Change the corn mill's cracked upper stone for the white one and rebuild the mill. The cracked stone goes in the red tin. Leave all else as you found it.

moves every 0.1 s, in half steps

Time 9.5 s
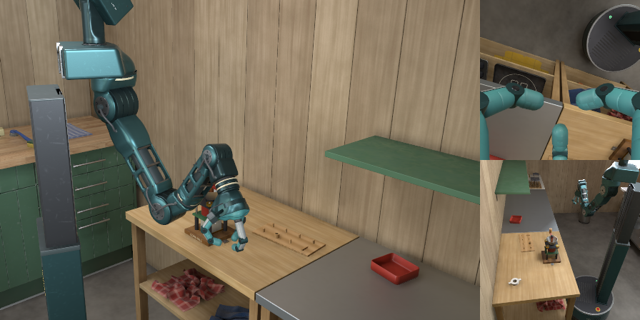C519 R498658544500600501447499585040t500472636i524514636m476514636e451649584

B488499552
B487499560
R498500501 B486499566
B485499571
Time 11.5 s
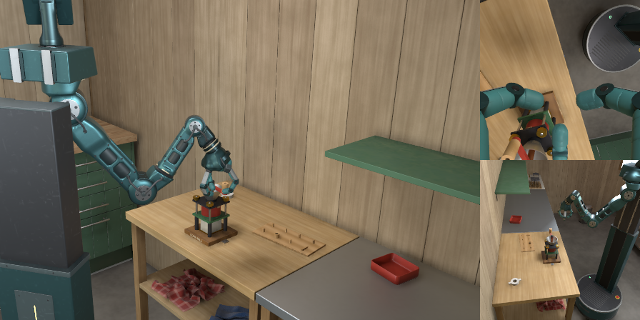C519 R484658632500600500400500507040t500472636i524514636m476514636e425649618

R503500499 B503500508
B513500518
R501502503 B525500536
R499502510498500499500 B535501553
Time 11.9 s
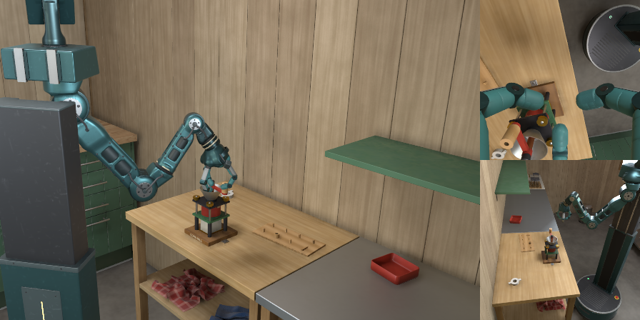C519 R482658644499600501400499500040t500472636i524514636m476514636e424649625

B540502562
B540502561
R496500503 B535501551
B524501535
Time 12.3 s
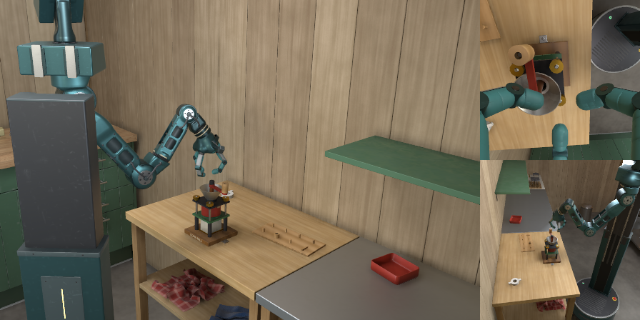C519 R472658680500600499401500484040t500472636i524514636m476514636e418649649

B511500516
R504496486 B509500491
B518500468
R504500498 B529499453
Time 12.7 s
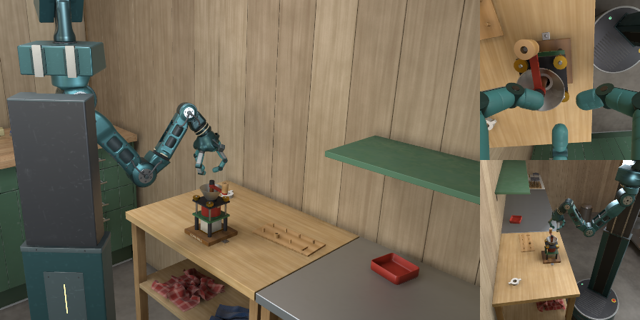C519 R473657679500600500401500486040t500472636i524514636m476514636e418649655

R502504513 B533499450
B529499458
B518500476
hold
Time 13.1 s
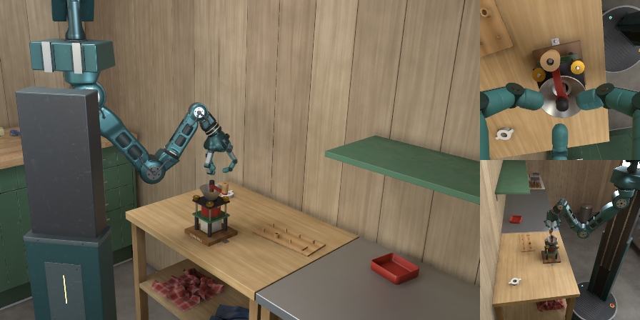C519 R483658682500600499400500498040t500472636i524514636m476514636e424649661

R496496483
hold
hold
hold
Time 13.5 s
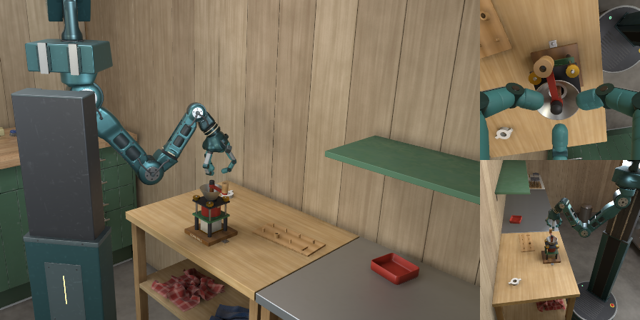C519 R482658679500600500400500497040t500472636i524514636m476514636e424649661

R502502510
hold
hold
hold
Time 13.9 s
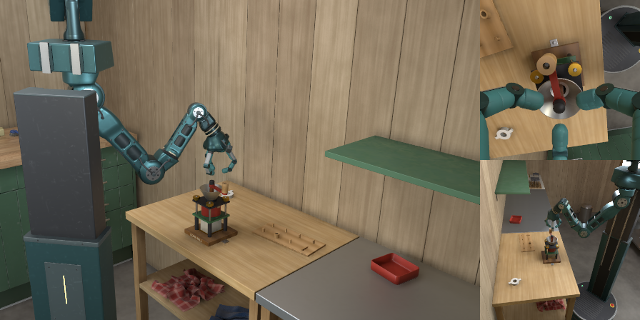C519 R482658680500600500400500497040t500472636i524514636m476514636e424649661

hold
E497500
E482500
E454500
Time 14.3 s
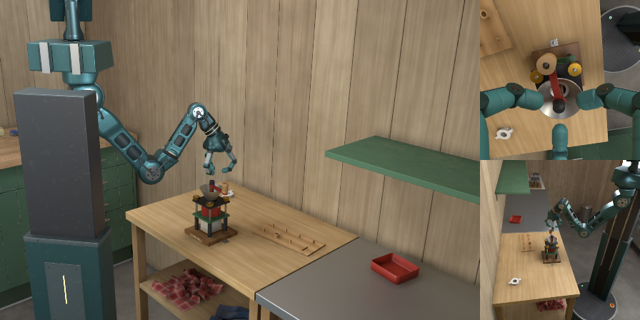C519 R482658680500600500400500497040t500472636i524514636m476514636e424649661

E420500
E389500
E366500
E355500
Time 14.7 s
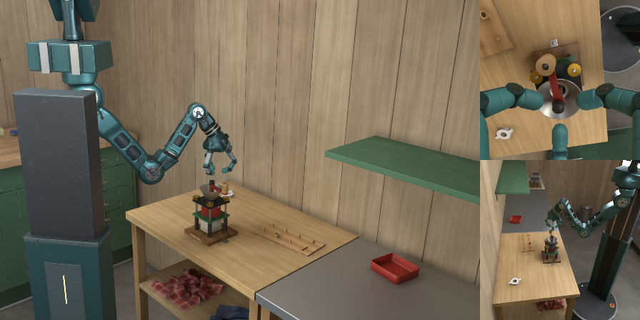C519 R482658680500600500400500497040t500472636i524514636m476514636e424649661

E356500
E370500
E395500
E430500
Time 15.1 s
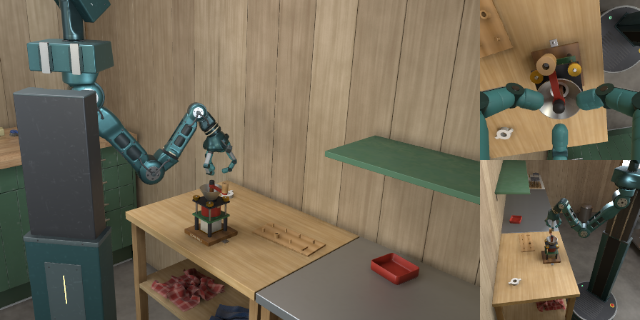C519 R482658680500600500400500497040t500472636i524514636m476514636e424649661

hold
hold
hold
hold
hold
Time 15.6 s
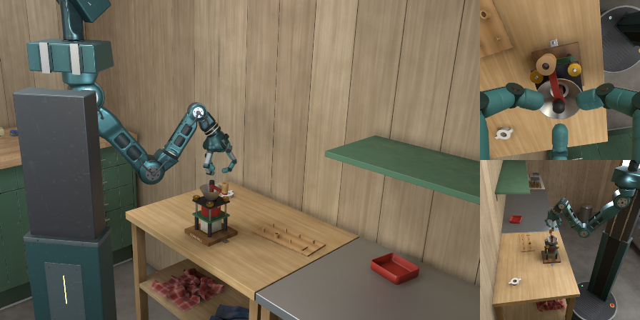C519 R482658680500600500400500497040t500472636i524514636m476514636e424649661

hold
R498502501
R492512512500502500500
R484524524
R479534534500504500500
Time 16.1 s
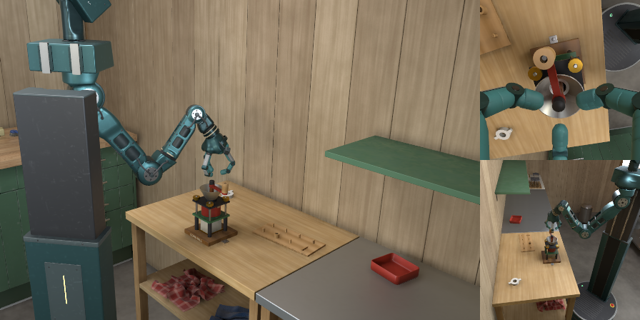C519 R480661683500600500400500499040t500472636i524514636m476514636e422650662

R479538534500506500500
R484536527
R492532515
R497530505
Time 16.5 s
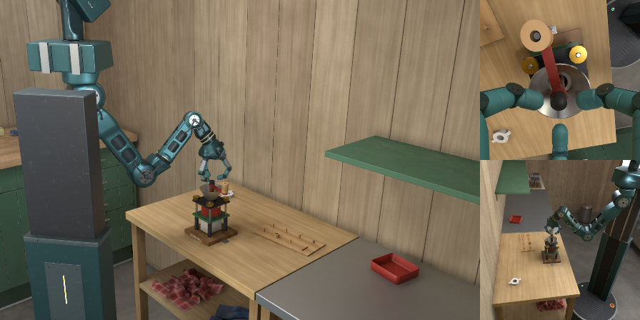C519 R477668688500600500400500501040t500472636i524514636m476514636e417653663

R498528501
R500518500
hold
hold
hold
